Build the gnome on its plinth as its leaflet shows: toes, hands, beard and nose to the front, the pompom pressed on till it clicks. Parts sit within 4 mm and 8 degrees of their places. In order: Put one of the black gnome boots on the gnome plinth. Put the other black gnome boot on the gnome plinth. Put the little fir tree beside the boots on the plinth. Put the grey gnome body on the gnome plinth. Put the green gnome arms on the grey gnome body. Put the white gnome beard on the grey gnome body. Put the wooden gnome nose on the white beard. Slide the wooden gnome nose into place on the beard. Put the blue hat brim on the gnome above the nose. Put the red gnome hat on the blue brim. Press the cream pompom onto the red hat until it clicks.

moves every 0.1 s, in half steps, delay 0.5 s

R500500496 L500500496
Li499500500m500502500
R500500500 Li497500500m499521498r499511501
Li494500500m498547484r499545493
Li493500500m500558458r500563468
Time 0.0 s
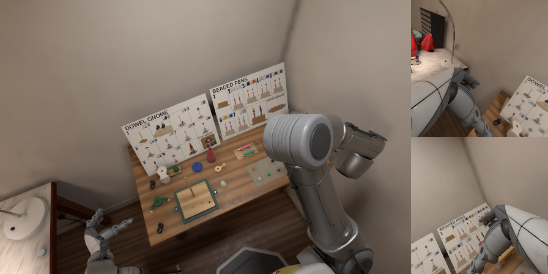C557 R567664360425551542542487590104t509490633i525612635m507613635r489613631e538586299 L405676285519561577598494480104t509510633i525388635m507387635r489387631e405723202

Lm501542454r501554444
Li497500500m502518467r502525449
Lm501504487
Lm500502493
Lm500500495r500500498
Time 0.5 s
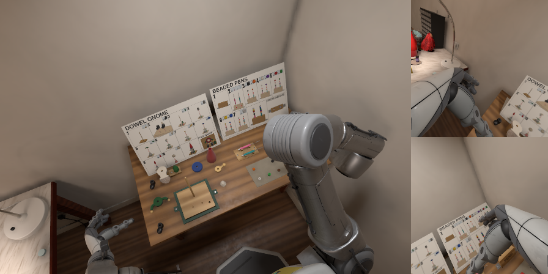C557 R568664360425551542542487590104t509490633i525612635m507613635r489613631e539586299 L405676285519561576598494480088t509510633i520388635m505423627r487417630e405723202

Ri499500500m500498500 Lm500500496
Ri497500500m499479498r500489501
Ri494500500m498453484r499455493
Ri493500499m500441458r499437468
Rm501458454r500446443
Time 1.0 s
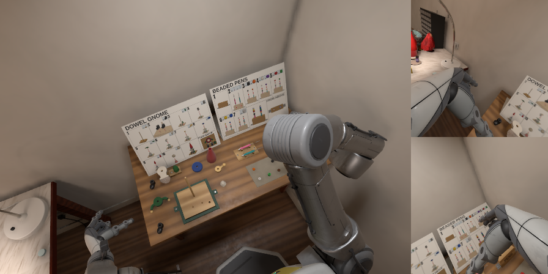C557 R568664360425551542542487590104t509490633i525612635m507613635r489613631e538586299 L405676285519561576598494480073t509510633i516388634m507453583r489457572e405723202

Rm502482466r501475449
Rr501494476
Rm500499493r501499493
Rm500500495r501500497
hold
